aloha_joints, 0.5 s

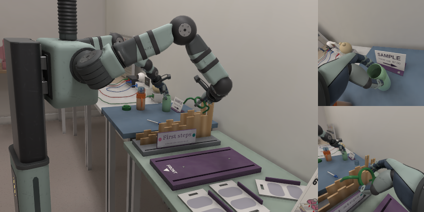R joints 125 22 -19 89 -68 -9 -4, 549 -202 201, -10 71 -69, 95 28 15, 50, tips 13 9 104, 20 72 106, 5 71 105, -8 36 46. L joints 105 8 7 55 16 -6 38, 730 284 90, 29 -26 -92, -68 -74 0, 43, tips 13 -8 105, 20 -64 106, 5 -63 106, -8 -34 56. Torso joints 753. Base. Camera -279 -1056 516, 56 78 -28, 82 -57 5
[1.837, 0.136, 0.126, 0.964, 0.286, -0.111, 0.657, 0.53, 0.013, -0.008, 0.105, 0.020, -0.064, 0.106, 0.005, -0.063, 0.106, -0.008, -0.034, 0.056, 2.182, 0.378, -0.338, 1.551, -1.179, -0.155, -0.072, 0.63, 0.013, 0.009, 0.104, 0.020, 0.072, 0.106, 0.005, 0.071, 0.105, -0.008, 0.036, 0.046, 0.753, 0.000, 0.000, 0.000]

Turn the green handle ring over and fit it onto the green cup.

[1.947, 0.155, 0.120, 1.064, 0.271, -0.119, 0.624, 0.40, 0.013, -0.017, 0.104, 0.020, -0.057, 0.104, 0.005, -0.058, 0.104, -0.008, -0.034, 0.054, 2.185, 0.378, -0.340, 1.555, -1.180, -0.154, -0.075, 0.44, 0.014, 0.027, 0.102, 0.019, 0.064, 0.106, 0.005, 0.062, 0.104, -0.008, 0.036, 0.047, 0.753, 0.000, 0.000, 0.000]
